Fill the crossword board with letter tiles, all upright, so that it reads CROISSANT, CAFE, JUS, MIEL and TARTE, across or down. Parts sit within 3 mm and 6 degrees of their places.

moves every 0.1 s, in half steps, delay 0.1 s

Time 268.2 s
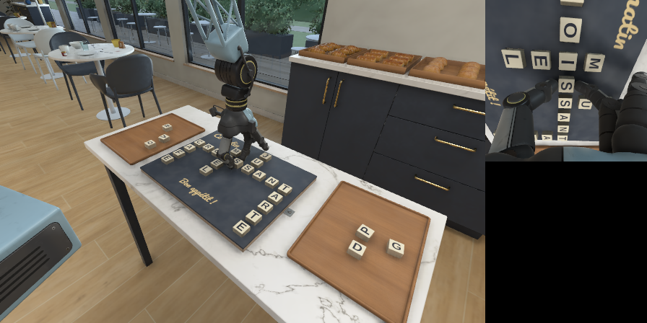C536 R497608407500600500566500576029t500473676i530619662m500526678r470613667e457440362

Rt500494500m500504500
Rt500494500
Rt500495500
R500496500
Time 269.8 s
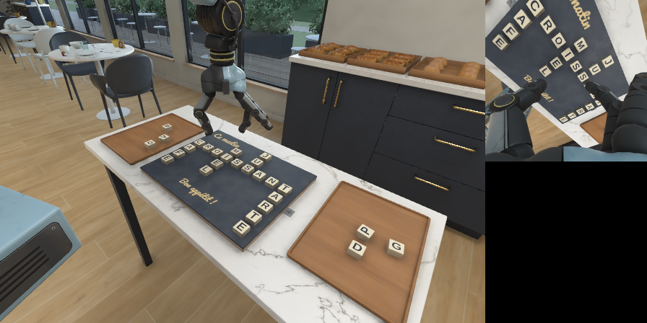C536 R488578404501600501599499514076t500450676i530622660m500549679r470621661e433422350

R498494500498506500500r500504496
Ri500503497
R500500500
hold
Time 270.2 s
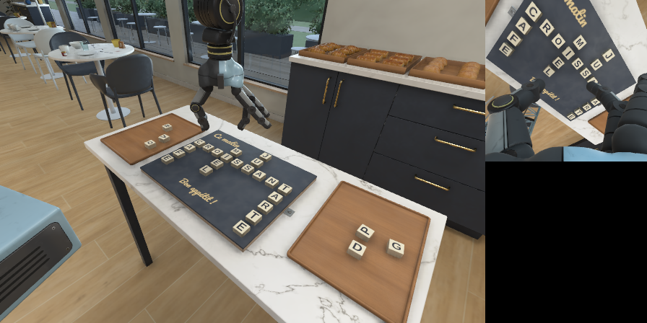C536 R487576404500600500600500507079t500448676i530625656m500550678r470621661e431422349

hold
hold
hold
hold
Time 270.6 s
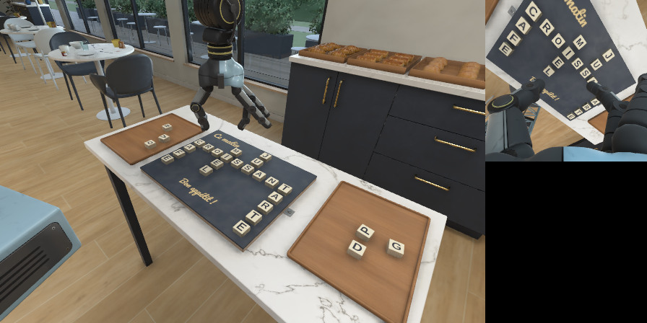C536 R487575404500600500600500507079t500448676i530625657m500550678r470621660e431422349

hold
hold
hold
hold
